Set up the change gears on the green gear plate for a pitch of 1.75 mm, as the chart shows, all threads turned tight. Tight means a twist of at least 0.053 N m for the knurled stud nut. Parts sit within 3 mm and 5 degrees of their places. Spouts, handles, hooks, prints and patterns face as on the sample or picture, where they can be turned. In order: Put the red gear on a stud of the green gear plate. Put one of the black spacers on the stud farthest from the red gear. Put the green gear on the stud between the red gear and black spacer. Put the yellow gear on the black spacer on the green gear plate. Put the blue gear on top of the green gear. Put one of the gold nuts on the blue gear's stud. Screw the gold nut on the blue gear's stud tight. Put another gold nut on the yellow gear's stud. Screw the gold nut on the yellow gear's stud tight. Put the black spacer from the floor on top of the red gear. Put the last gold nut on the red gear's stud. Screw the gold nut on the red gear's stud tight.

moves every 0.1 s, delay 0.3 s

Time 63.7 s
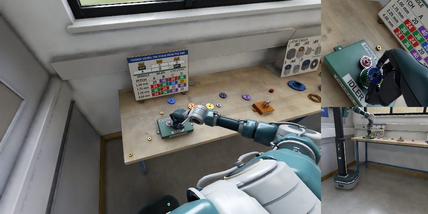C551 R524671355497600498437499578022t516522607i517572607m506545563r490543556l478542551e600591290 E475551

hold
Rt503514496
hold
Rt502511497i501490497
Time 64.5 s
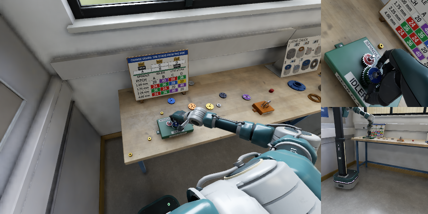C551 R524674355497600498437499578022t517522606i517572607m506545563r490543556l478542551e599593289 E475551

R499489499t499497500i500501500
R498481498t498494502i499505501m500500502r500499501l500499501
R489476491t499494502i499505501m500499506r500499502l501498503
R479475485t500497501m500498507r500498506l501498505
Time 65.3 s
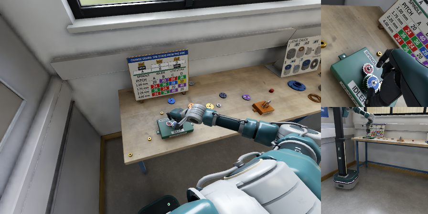C551 R518663351497600499437499578032t515514608i516579609m506543569r490541560l479539555e600590290 E475551

Rr500500502l500500502
Rr500500502l500500502
Rr500500501
Rt501498504i500503506m500500505
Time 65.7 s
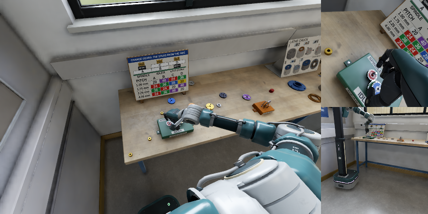C551 R515661349497600498437500578032t515514608i516579609m506544574r490539564l478539557e600591290 E475551

Rt503492511i501512513m499505523
Rt501483515i504520515m499528544r500501501
Rt499478511i505521509m500552544
Rt498482504i506510503m501555527l501500501
Rt499491500i505505500m502535507
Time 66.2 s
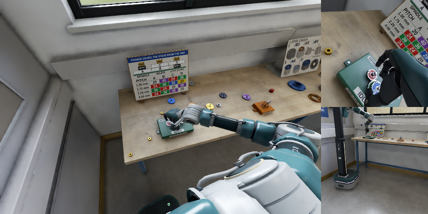C551 R515661349497600498437500578042t517509616i516588619m506545589r490539565l478539559e600591290 E475551

Rt499496499m501517500
hold
Ri500503499
R497500496500501500500t500504501i500496500m500493500
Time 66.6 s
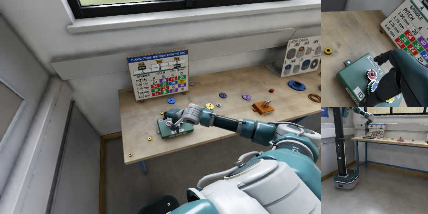C551 R515661349497600498437500578096t516489623i523602626m506601625r490540566l479539560e600591291 E475551

R491501493500503500500t500510502i500490501m500488500
R482503487501505500500t500512501i500489500m500488500
R472506481501508500500t500513500m500488500
R464507476501511500500t500510500i500493499m500488500
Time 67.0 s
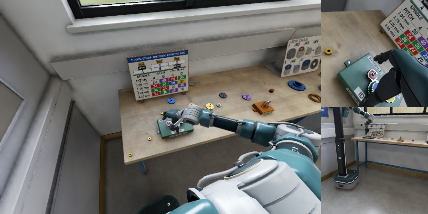C551 R514661349497600498438500578096t515490624i524601626m506602625r490540566l479539560e599592290 E475551

R459507474502512500500t500511500i500489500m500488500
R458507473503513500500t500512500i500488500m500488500
R458507472503513500500t500510500i500489500m500488500
R458508472502513499500t500510500i500488500m500488500
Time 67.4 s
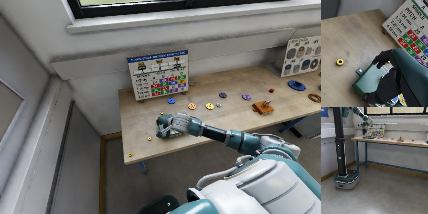C551 R502664341497600500449498586067t515505625i524589625m506586625r490540566l479539560e592604287 E475551

R457508472502513499500t500509500i500489500m500495500
R457508473502513500500t500509500i500494500m500496500e451528480
R457507473503513500500t500504500i500497500m500498500e451523480
R459507474503513500500t500500499m500499500e451519480
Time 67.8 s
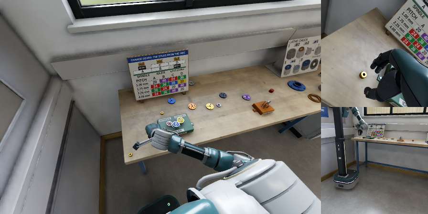C551 R484668330498600503466496594039t515518625i524574626m506571626r490540566l479539560e574623278 E475551

R462507474502512500500t500505499i500496499m500496499r500500499l500500499e454514480
R468506478501509500500t500502500i500499500m500499500r499500500l500499500
R476504484501507500500l500499500
R485503490501504500500r500500501l500500501
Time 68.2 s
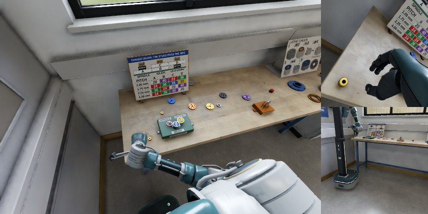C551 R467671319498600507485493599031t515523624i524569626m506569626r490540566l479539560e553634269 E475551

Rm500501500
hold
hold
Rl500500499
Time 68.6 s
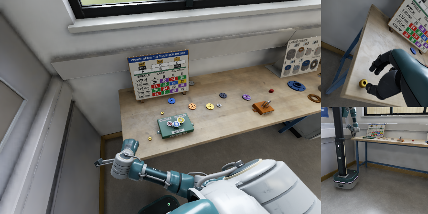C551 R458673314499600509493491599027t515525624i524568626m506568625r490540566l479539560e541636264 E475551

hold
R499504498
R500510498
R500513498
R500513498
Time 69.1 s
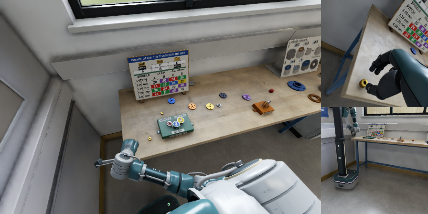C551 R458673314499600509493491599028t515525625i524568626m506569625r490540566l479539560e540636264 E475551

R500512498
R500510498
R499506499
hold
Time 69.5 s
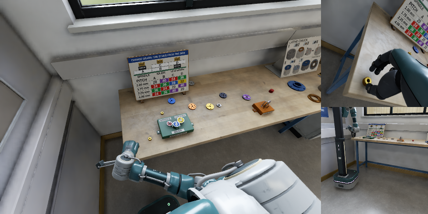C551 R459678314499600508493491599028t515525625i524568626m506569625r490540566l478539559e541637263 E475551

hold
Rt501499500
R500502499t501502500i500497500m500498500
Rt501505500i500494500m500495500
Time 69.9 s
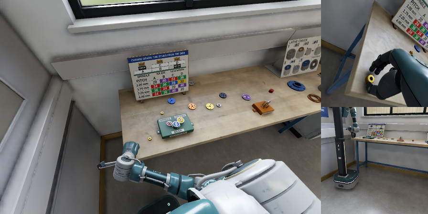C551 R458680314499600508493492599027t514526624i524568626m506569625r490540566l478539559e540637263 E475551

Rm500495500
Rt501505500i500494500m500495500
Rt501505500i500494500m500495500
Rt500505500i500494500m500495500
Rt501500500i500499500m500495500
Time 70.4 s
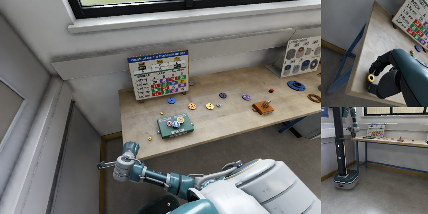C551 R458680313499600508493492599020t514528625i524563626m506564625r490540566l478539559e541637263 E475551

Ri500500499m500495500
Rm500495500
Rm500494499
Rt501509498i499495499m500497498r500500499
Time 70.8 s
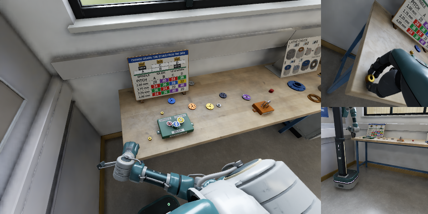C551 R458680314499600508493492599015t514529625i524560626m506558626r490540566l478539559e541637263 E475551

Rt501518495i498491497m499495496r500500497l501501498
Rt502525492i498488496m499492495
Rr500500497l501500497
R500500500r500500497l500500498
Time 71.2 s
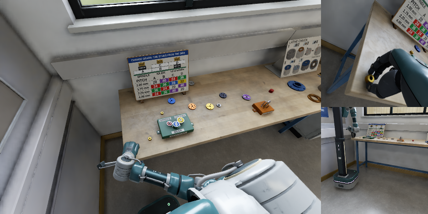C551 R458680314499600508493492599013t515528625i524559625m507555625r490540566l478539559e541637263 E475551

R503493501r500500497l500500498
R506486503t503519494i497489496m500493497r500500497l500500498
R512483506500489500500t503515496i498491497m500495498r500500497l501501498e524495516
R518484510500475500500l500501498e545489529
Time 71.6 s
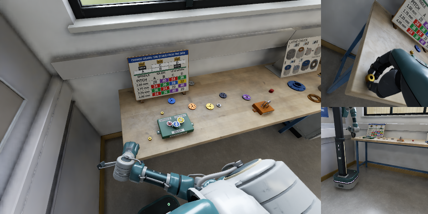C551 R459680313499600508493492599010t514531624i524559625m506555625r490540562l479540556e541637262 E475551

R521488512501461500500t503516495m499494497r500501497l500501498e561478541
R520492511500452500500t504519494i498489496m499493496l500500498e565465550
R520494511500448499500t504521493i497488496m499492496l500501498e562452559
R520494511500448500500t504522492r499501499e552441563
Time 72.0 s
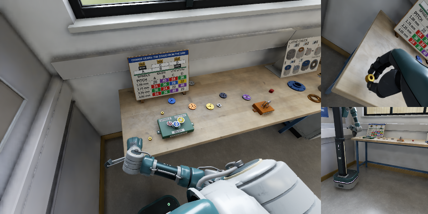C551 R464673317497600508470491595011t514531624i524559626m506555625r490540559l479541553e551634269 E475551

R519494511500455500500e538441555
R518495510499464500500i498487495r500501499
R516496508499468500500
R515496509499470501500
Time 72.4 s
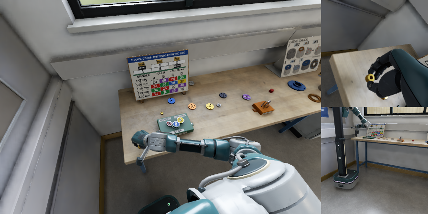C551 R472671322493600505414492550010t514532624i524560626m506555625r490541557l478542551e575616291 E475551

R515497510499472500500t504520493r500502499
R514497510500474500500
R513496508500474500500t504517495i496487495m500495498
R515496508500470500500t504518494i496486495e495499505
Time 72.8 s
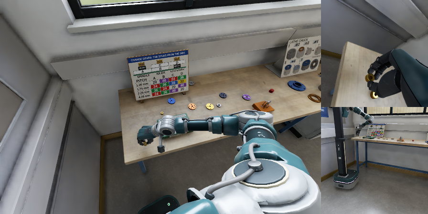C551 R479670325492600501401492507009t514533624i525560626m506554624r490542556l478542551e581596308 E475551

R518495510499463500500t504513496i497488496m500497499e489506504
R521494512499457500500t504516495i497487495m500496498
R523494515500452500500t504518494i497486494m500495497
R526494516500449500500t503520493i496485494m500494497
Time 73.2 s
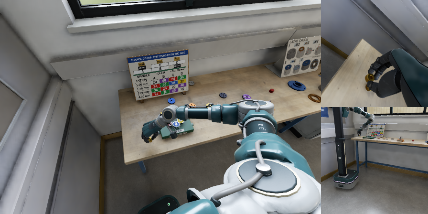C551 R486668330493600498406492466010t514532624i525560626m506554625r490543556l478542551e580589314 E475551

R529493518500447499500
R533492520500447499500m500495498e466491520
R537492522500447498500e470487518
R541491524500447498500e476486515
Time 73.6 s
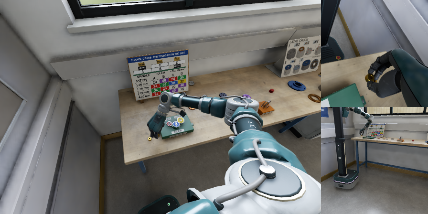C551 R497666336495600493451491414009t515532624i524560626m506553624r490543556l478542551e570591318 E475551

R541491524501449498500
R538491523501453498500
R529493517501463498500
R519496511501474498500e499488505
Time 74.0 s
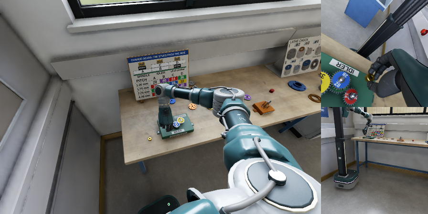C551 R513663346501600491524491403009t515532624i524560626m506553624r490543556l478542551e559586325 E475551

R510498505501486498500
Rt503514496i498488495m500499499
hold
hold
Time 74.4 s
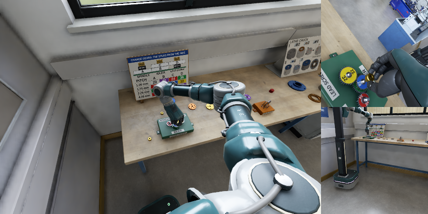C551 R524661353505600493566491426009t515532624i524560626m506553624r490543556l478542551e558581328 E475551

Ri497488496m500497499
Re500506498
Re500512496
R500500499
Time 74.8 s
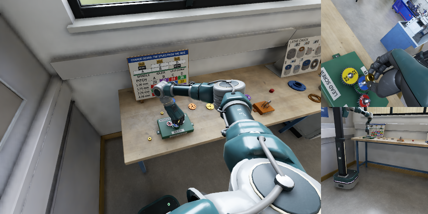C551 R524661353506600493567491427010t514531624i524560625m506554624r490543556l478542551e558580328 E475551

R497502499501500499500e496510497
R495504499e493510498
R495507499501500499500e493508498
R498507500501500499500
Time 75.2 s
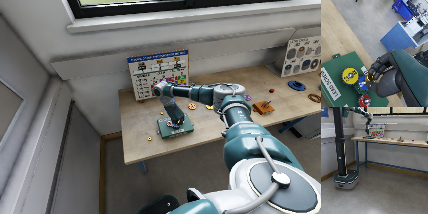C551 R524661353506600494567491426011t515531624i524560626m506554625r490543556l478542551e558583327 E475551

R499508499
R499507498501502500500
R500505499501514500500t502515495i498486495
R500501500500528500500t501514496i498487495m500498499
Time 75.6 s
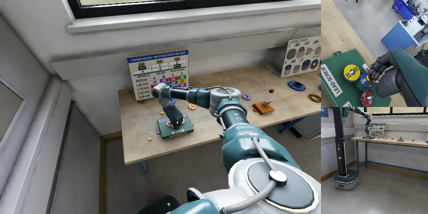C551 R523664353508600495567491426011t515531624i524560626m506554625r490543556l478542551e556586326 E475551

R501501501500542500500t502516495i498486495m500497499
R502501500500552501500t503518494i497485494m500496498
R503501500500556501500t504519494i497484494m500494498
R503501499500557501500i496484494e533502487
